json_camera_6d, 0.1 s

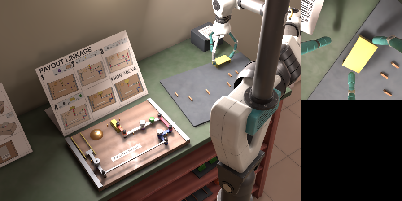R 322 -207 2140, 5 72 70, 52 58 -63, 92, tips 0 -53 200, 46 26 200, -46 26 199. Base. Camera 1395, -4 -72 -70
{"arm": {"position": [0.322, -0.207, 2.140], "rotation": [0.854, -0.390, 0.345, 0.519, 0.579, -0.629], "gripper": 0.092, "thumb": [0.000, -0.053, 0.200], "index": [0.046, 0.026, 0.200], "middle": [-0.046, 0.026, 0.199]}, "base": [0.000, 0.000, 0.000]}

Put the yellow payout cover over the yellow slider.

{"arm": {"position": [0.322, -0.201, 2.147], "rotation": [0.854, -0.390, 0.345, 0.519, 0.580, -0.628], "gripper": 0.093, "thumb": [0.000, -0.053, 0.200], "index": [0.046, 0.026, 0.200], "middle": [-0.046, 0.026, 0.199]}, "base": [0.000, 0.000, 0.000]}
